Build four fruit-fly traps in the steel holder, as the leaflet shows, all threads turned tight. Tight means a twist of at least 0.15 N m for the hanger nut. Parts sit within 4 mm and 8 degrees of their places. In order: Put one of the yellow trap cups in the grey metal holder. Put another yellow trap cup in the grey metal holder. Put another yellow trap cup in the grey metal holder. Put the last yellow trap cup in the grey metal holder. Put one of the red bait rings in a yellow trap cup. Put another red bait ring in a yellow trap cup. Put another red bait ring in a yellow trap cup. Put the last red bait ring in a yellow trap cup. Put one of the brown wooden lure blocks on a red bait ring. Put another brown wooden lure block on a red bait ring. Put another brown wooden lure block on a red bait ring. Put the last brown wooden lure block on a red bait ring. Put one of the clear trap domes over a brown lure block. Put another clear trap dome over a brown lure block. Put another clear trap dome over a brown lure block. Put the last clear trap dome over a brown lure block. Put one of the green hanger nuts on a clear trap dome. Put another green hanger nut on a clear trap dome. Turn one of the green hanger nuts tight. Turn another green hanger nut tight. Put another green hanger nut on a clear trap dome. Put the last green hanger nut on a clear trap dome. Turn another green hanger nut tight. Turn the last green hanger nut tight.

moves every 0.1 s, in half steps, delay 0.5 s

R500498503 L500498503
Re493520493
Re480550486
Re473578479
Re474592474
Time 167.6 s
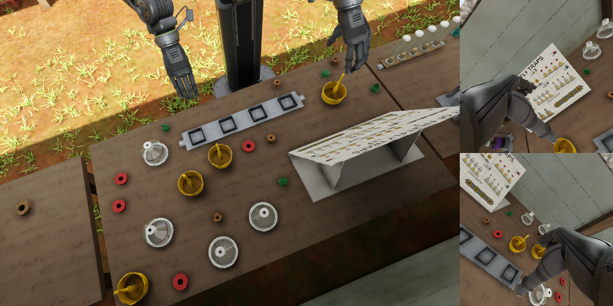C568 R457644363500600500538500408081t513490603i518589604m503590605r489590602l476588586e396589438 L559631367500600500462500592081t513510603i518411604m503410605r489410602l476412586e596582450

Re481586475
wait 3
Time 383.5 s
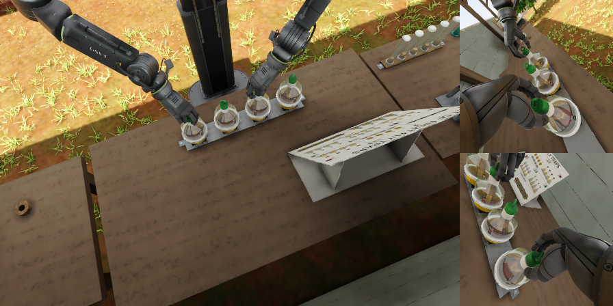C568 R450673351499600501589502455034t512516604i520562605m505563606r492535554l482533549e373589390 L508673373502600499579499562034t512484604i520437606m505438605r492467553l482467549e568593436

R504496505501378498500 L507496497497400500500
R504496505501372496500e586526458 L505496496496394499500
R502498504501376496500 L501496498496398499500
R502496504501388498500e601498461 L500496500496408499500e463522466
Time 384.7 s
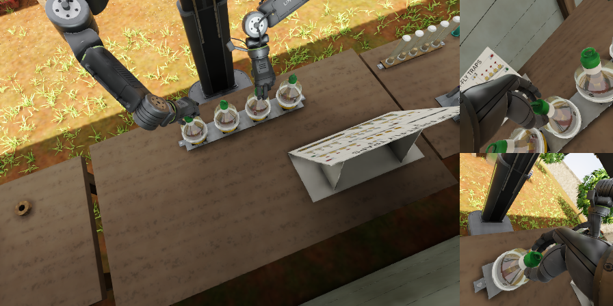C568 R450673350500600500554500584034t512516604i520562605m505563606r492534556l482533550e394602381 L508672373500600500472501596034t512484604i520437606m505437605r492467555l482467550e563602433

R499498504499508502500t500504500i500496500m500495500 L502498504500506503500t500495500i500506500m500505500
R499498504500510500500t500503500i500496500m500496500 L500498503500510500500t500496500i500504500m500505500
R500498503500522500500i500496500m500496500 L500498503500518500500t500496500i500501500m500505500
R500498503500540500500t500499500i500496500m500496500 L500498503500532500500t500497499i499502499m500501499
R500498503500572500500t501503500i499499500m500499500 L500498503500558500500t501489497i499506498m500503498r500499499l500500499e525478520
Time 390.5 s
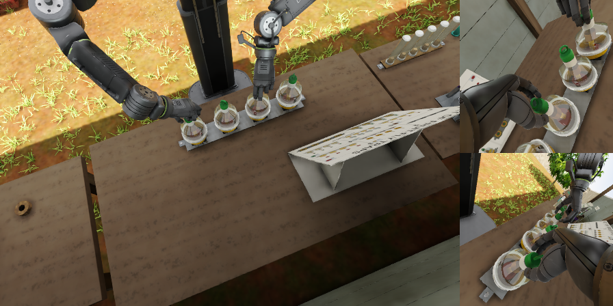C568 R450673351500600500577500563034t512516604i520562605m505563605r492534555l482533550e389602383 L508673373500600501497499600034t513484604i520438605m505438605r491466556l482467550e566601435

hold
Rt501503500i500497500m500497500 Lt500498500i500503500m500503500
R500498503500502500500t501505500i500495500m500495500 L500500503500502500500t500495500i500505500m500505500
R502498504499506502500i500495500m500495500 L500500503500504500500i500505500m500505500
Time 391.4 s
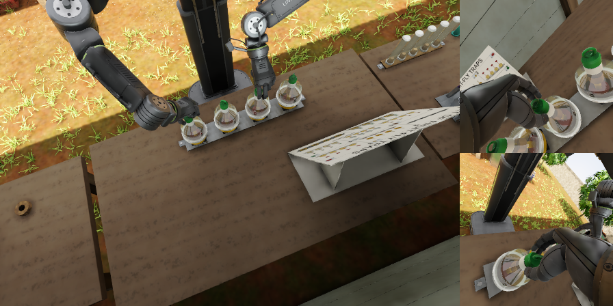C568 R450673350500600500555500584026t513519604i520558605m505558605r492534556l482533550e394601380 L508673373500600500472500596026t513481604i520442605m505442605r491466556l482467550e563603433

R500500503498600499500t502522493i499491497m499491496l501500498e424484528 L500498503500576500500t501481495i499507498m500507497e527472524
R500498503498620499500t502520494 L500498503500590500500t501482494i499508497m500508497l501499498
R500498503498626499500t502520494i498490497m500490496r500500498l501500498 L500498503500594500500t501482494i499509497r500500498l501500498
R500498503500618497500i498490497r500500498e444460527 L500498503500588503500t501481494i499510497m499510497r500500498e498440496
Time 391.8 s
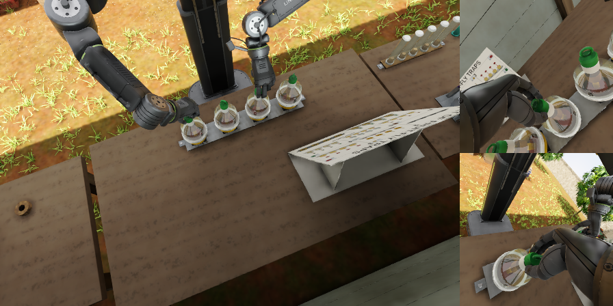C568 R450673350500600500562500579024t512519605i520555606m506556606r492534555l482533550e392601381 L508672373500600500479500598023t513480605i520445606m505444605r491466556l482467550e565602434

R502498501500606497500r500500498l500500498e473470518 L502498501500580503500r500500498l500500498e488444489
R502498501500596497500e498434503 L503498500499570502500r500500498l500500498e483454486
R502498504500584497500t503520494r500500498l500500498e510440497 L501498498497562500500
R503498507501572496500 L501498498497554500500r500500498l500500498
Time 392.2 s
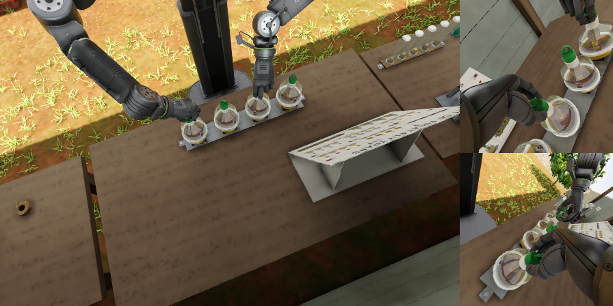C568 R450673350498600499597502524020t512523604i521555605m505555605r492534552l483533548e379597387 L508673373501600501528499596019t514477604i520445605m505445605r491466553l483467547e569596437

R503498507501566496500 L500498500499550502500
R502498504500572497500r500501498l500501499 L498498503499554502500
R500498500498592499500 L498498506500568500500t500480493r500499499l500499499
R500498497497612500500 L499498504500584500500
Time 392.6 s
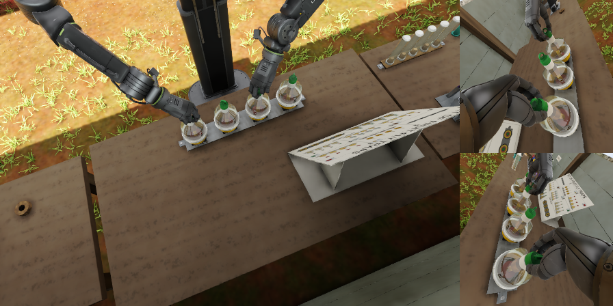C568 R450673350498600500594502466020t512523604i521554605m505555605r492533550l482533546e375588389 L508673373500600501566499575019t514477604i520446605m505445605r492466550l482467545e567588436

R499498494496626499500e537546479 L500498503499594502500
R501498496496630499500 L500498503500598503500
R501498498496624499500t504520494i498489497r499501499l500501499e574528461 L499498504500592503500t499481494m500510496r500499499l500499500
R499498502497606500500e579504460 L499498504499578502500
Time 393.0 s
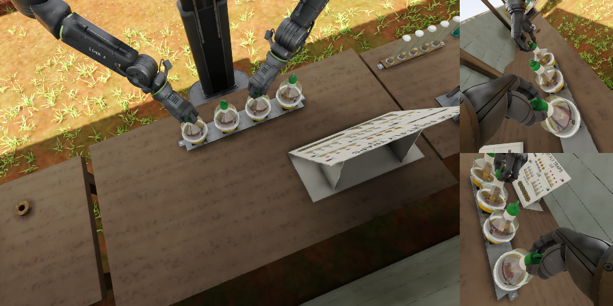C568 R450673351499600501572502431020t512523604i521554605m505555605r492534548l482534544e373592390 L508673373501600500586499551019t514477604i520446605m505445605r492466549l482467544e569597437

R499498502499570502500 L499498504499552502500
hold
hold
hold
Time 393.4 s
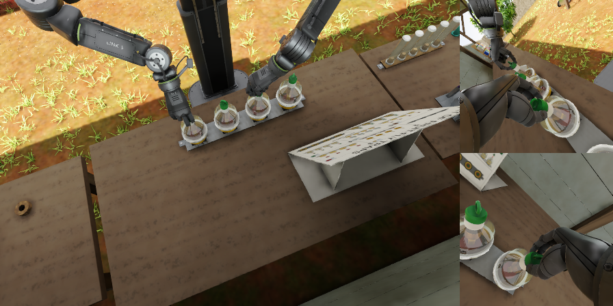C568 R450673350500600501509501400020t512523604i521554605m505555605r492534548l482534544e379598387 L508673373500600501600500499019t513477604i520446605m505445605r492465548l482466543e563607433

R499498504499502502500
R500498503
hold
Rt503519494m500491497r500501500 Lt500481494i498508498r500499499
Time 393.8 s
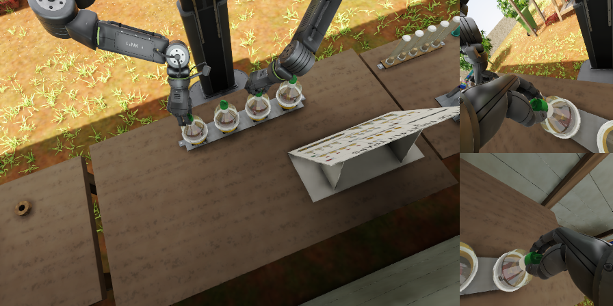C568 R450673350500600500479500402020t513523604i521554605m505555605r491535547l482535543e386598383 L508673373499600500597501476019t513477604i520446605m505445605r492465547l482465543e558608430

R500498503500498500500t502509498i499495499m500495499 L500498503498498499500t500491498i499504499m500505498
R500498503500494500500t500499500i500501500m500500499r500499500e501488498 L499498502498496499500t500501500i501500500m500500501r500501500
R500498503500480500500m500501500r500499500e493486503 L499498502498484499500i501499500m500499500r500501501e508492503
R502498501500460500500t500499500i500502500m500502500 L500498503500468500500t500501500i500498500m500498500
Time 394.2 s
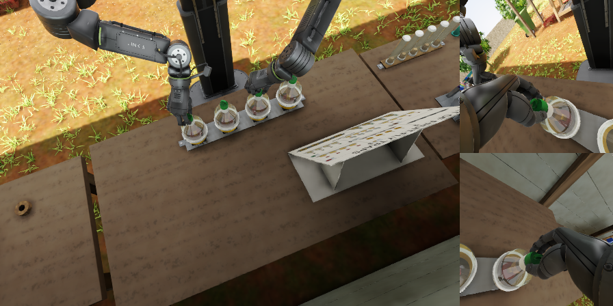C568 R450673350500600500478500402020t513523604i521554605m505555605r491535547l482535543e387598383 L508673373500600500597500476019t513477604i520446605m505445605r492465547l482465543e558608430

R500498503500432500500t500499500i500502500m500502500 L500500503500444500500t500501500i500498500m500498500
R500498503500404500500t500497500i500503500m500503500e443482529 L500500503500422500500t500503500i500497500m500497500e546480535
R499498504500384500500t500494500i500506500m500505500r500500503l500498502 L500498503500406500500t500505500i500494500m500495500r500500502l501502502
R499498504500374500500t500496500i499505500l500498505e441488532 L500496503497398500500t500504500r500501503l500501502e539440528
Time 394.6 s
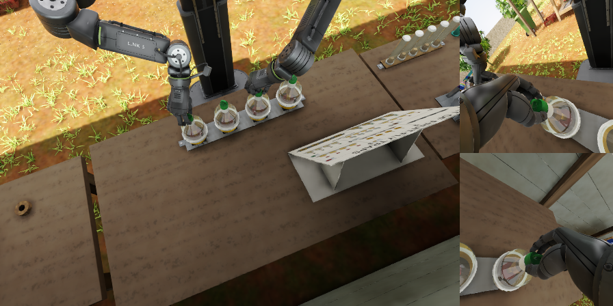C568 R450673350500600500482500402023t513521605i521556606m505556605r491535547l482535543e386596383 L508673373500600500598500479022t512480604i521445605m505444606r492465547l482465543e559608430

R499496504501382498500t500498500r500499506l500500504e458492525 L500496503499404502500t500502500l500501505
R499496502500398497500l501500502 L499496502498418503500m501499500r500501505l500501504
R500496500498412496500r500500503l501500501e503472500 L500498503499430504500l500500503e483420483
R500496497498420496500r500500502l500500501e508482496 L498498506500436503500e488456489
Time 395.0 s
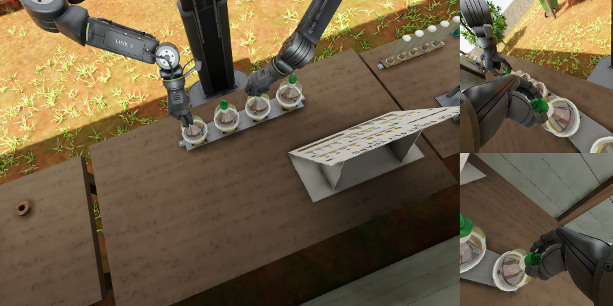C568 R451673350499600501530501405029t513518605i521559606m505560605r491534548l482534543e378594387 L508673373502600500598498519029t512482604i521441605m505441606r492465548l482466544e566604435

R502494497498424496500r500500502l500500501e503518500 L498498506500438503500r500500502l501500501e510512507
R503494500498424499500l500500501e499546502 L499496504499436502500e515528513
R502496504500420497500l500500501e498540503 L502496501497432500500e517558517
R501496506501404498500e522556489 L503496500497422500500l500500501
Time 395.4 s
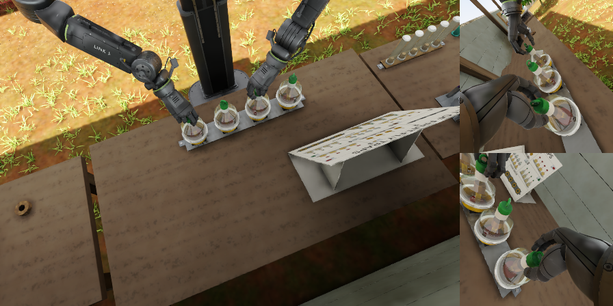C568 R450673351498600501584502446034t513516605i520563606m505563605r492534553l482533548e373591390 L508673373501600500573499568034t512484604i520438605m505438606r492466554l482467549e567590436

R502496504501388498500l500500501 L503498500497408500500
R504498505502376497500 L504498498497398500500
R504498505502372497500e590526458 L501498498497396500500e461534468
R502498504502378497500 L500498503497402500500e449512457
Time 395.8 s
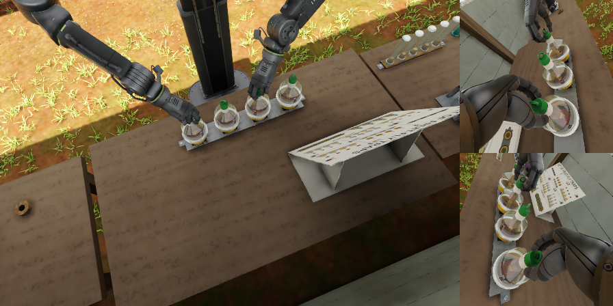C568 R450673350498600500599502488034t513516605i520563606m505563605r492534555l482533549e373595390 L508673373501600501544499590034t512484604i520438605m506438606r492466555l482467549e569593437

R502496504501392498500e598496461 L500498503498414499500e442484450
R500496503500424500500 L499498504498440499500
R500496503 Le471484475
hold
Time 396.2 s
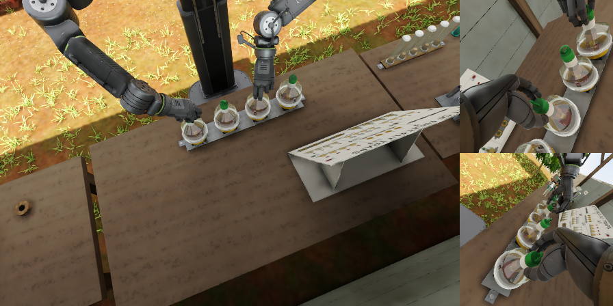C568 R450673350499600500584500555034t513516605i520563606m505563605r492534555l482533550e382603386 L508673373500600501488499599034t512484604i520438605m506438606r492466555l482467550e567603436

hold
L500498503500498500500
hold
hold
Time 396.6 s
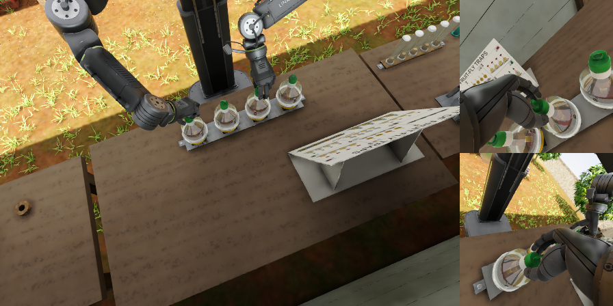C568 R450673350500600501556499583034t513516605i520563606m505563605r492534555l482533550e394602381 L508673373500600500457500590034t512484604i520438605m506438606r492466555l482467550e560601430

hold
R500498503498502499500t500505500i500494500m500495500l501499501 L502500501500502500500t500495500i499505500m500506500
R500498503498506499500 L503500502500504500500e495490497
R500498503498508499500t500505500i500494500m500495500 L503500502500506500500t500495500i500505500m500506499e498488499
R500500503500510500500t500505500i500495500m500495500 L500500503500510500500t500496500i500505500m500504499e498490499
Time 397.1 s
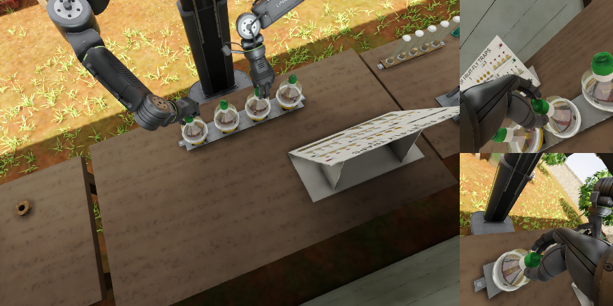C568 R450673350500600500554500584034t513516605i520563606m505563605r492534555l482533550e395602380 L508672373500600500455500589034t512484604i520438605m506438606r492466555l482467550e559600430

R500500503500522500500t500505500m500496500 L500500503500518500500t500501500i500502500m500501500e505494503
R500500503500538500500t500504499i500497499m500499499l500500499 L500500503500532500500t501493498i499502499m500504499r500500499l500500499
R500500503499570502500t501511497i499495498m500497498r500501498l500500498 L502500501500558500500t501486496i499504498m499506498r500500498l500500498
R500500503500600500500t502518494i499492497m500493497r500500497e424484528 L500500503500582500500t502481495i499507498m499508497r500500497e535476530
R500498503498620499500t503519494i498491497m500492497l501500498 L500498503500598500500t501482495i499508498m499508497l501500498
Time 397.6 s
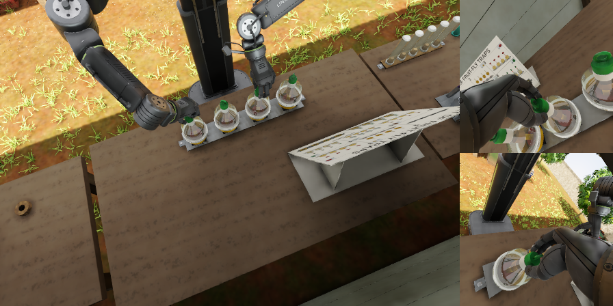C568 R450673350500600500557500582024t513520605i520557606m505557605r492534555l482533550e394601381 L508673373500600500458500591024t512480604i520443605m506444605r492466555l482467550e559598429

R500498503500628497500t503519494i498491497m500491497r500500498l501500498 L500498503500602500500t500482495i499509498m500508497r500500498l501499498
R502498501500618497500r500500498e445458530 L500498503502596501500t500481494i499511497m500510496r500500498e509448511
R502498501500606497500r500500498l500500498 L500498503500586503500r500500498l500500498e497448500
R502498501500594497500t504518494r500500498l500500498e494434505 L500500503500578503500r500500498l500500498e480450486
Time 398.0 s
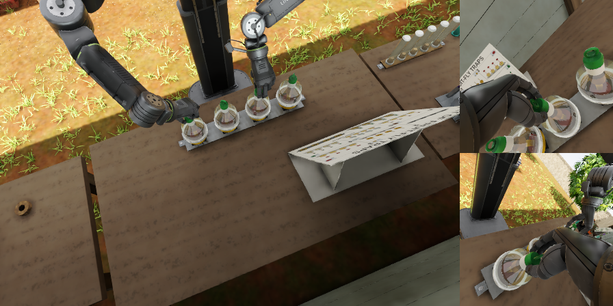C568 R450673350499600499582501557020t512523604i520554605m505556605r492534554l482533549e386600384 L508673373501600500486500599020t514478604i519444605m505446605r492466554l482467549e563596432

R502498504500584497500e503448500 L502498501499568502500e474452484
R503498507501574496500r500500498l500501498 L502498497497560500500t499481494m500509497r500500498l500500498e490486493
R504498505501570496500 L501498496497554500500
R503498502500574497500 L498498499499560502500
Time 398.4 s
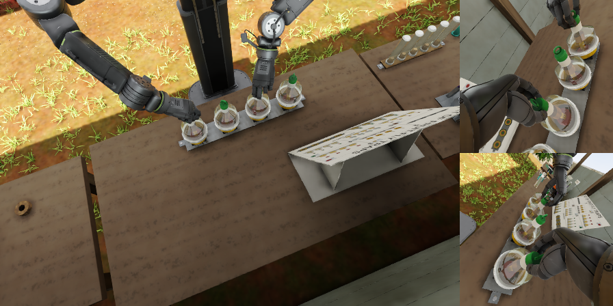C568 R450673350498600499600502492020t512523604i520554605m505556605r492534551l483533547e375593389 L508673373501600501541499591019t514477604i520444605m505446605r492466551l483466546e566588435

R503498500498594499500i499490497r500501499l500501499 L499498504500576500500r499499499l500499499
R502498497497614500500 L501500506500594503500
R501498496496628499500e538542478 L501500506500604503500
R501498496496630499500 L499498504499606504500
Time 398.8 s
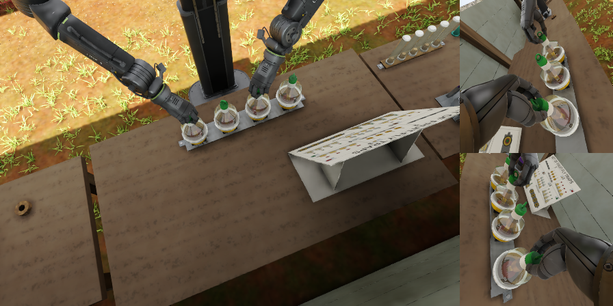C568 R450673351499600501586501449019t513523604i520555605m505556605r492534549l482533544e374588390 L508673373501600500571499570019t513477604i520445605m505446605r492467549l482466544e565585434

R500498497496622499500r500501499l500501499e574524461 L499498504500598503500i499509497r500499499e444536461
R500498500497602500500e575506462 L498498506499582502500e445514459
R500498503499566502500 L499498504499552502500
L499498504500526500500
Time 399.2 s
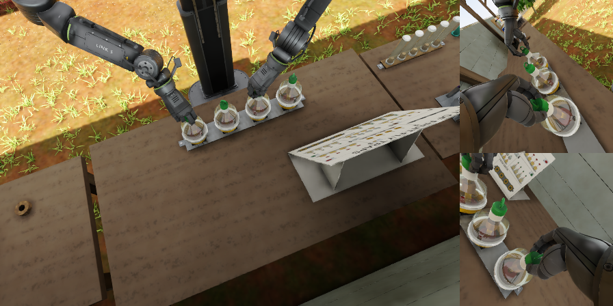C568 R450673351499600501551501414019t513523604i520554605m505556605r492534548l482534544e374597389 L508673373502600501593498536019t513477604i520445605m505446605r491466548l482465543e567602436

hold
hold
hold
R499496502500498500500t503516495i498491498m499492497r499501500e501490498 L499498502498498499500t499483495i499508498m500508497r500499500
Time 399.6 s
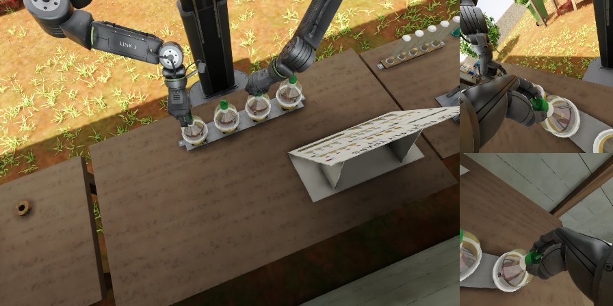C568 R450673350501600500483500401019t513523604i520554605m505556605r492535547l482535543e385599384 L508673373500600500598500480019t513477604i520445605m505446605r491465547l482465543e559606430

R499496502500490500500t501508498i499496499m500496499r500501500e497488500 L499496502497492500500t500492498i500504499m500504499
R498496503500472500500t500499500i500500499m501500500r500499500e484482506 L500496503497480500500t500501500i500499500m500499500r500501500
R499498504500452500500i500501500m501501500r500499500 L500496503498464499500i500499500r500501500
R499496504500422500500t500499500i500502500m500502500 L500498503500440500500t500501500i500498500m500499500e538484526
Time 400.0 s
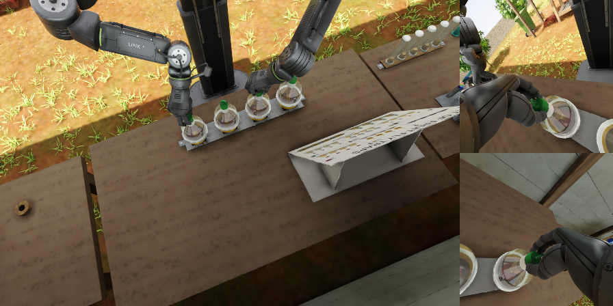C568 R450673350500600500478500402019t513523604i520554605m505556605r492535547l482535543e386599383 L508673373500600501597500477019t512477604i520445605m505446605r491465547l482465543e558606429

R499498504500396500500t499499500i500502500m500503500 L500498503500420500500t500501500i500498500m500498500
R499498504500378500500t499497500i500504500m500504500 L500498503499408502500t501503500i500496500m500496500
R499498504500374500500t499495500i500505500m500505500r500500503l500499503e452484530 L500498503499408502500t501505500i500495500m500494500r500501503l500501501e531444522
R500496503500390497500t500496500m500503500r500499503 L500496503498420503500t501504500m500495500l500501504
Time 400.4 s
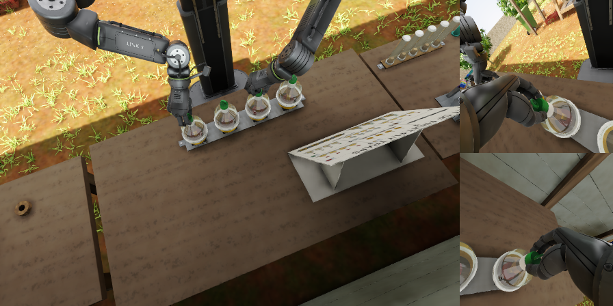C568 R450673350500600500492500400023t513521604i520556605m506557605r492535547l482535543e384596384 L508673373501600499599499486023t512480604i520443605m505445605r492465547l482465543e560605431

R500496500498410496500r500499506l501498505 L500496503499434504500t500502500i500498500r500501506
R500496500498424496500i500501500l500500503 L499498502500444503500e472416478
R501496498500434497500e524462487 L499500502499448502500e443396463
R501494496498444499500r500500502l500500501 L500498503500456500500r500500502l500500501e433398463
